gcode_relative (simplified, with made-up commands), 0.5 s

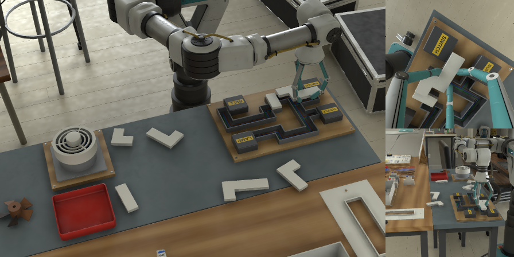R 326 279 55, 0 0 -100, 100 4 0, 38, tips 0 -28 199, 20 12 199, -21 13 200. Camera 1679 -414 1372, -69 17 -70, 27 96 -3

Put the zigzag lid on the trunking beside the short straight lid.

G91 G1 X0.6 Y-2.0 Z-11.6 A-0.5 B-0.1 C0.0 S23.3
